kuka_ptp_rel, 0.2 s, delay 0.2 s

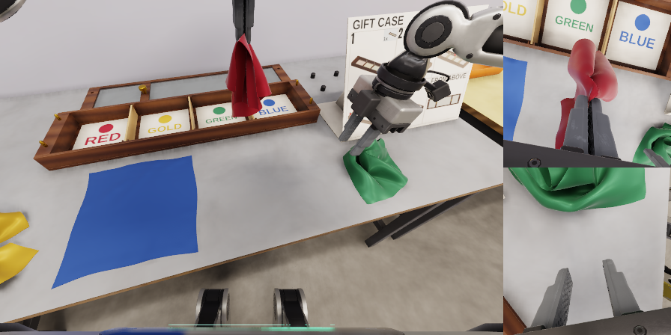R joints 104 56 -104 108 105 -79 -55, 416 -212 113, -4 17 -99, -97 -26 0, 34. L joints 109 7 -83 64 94 -103 -107, 520 15 280, 17 4 -98, 26 -97 0, 2. Torso joints 327. Base. Head 0 52. Camera 115 0 413, 61 0 -79, 0 -100 0

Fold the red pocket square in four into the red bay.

L: GRIP(4.2)
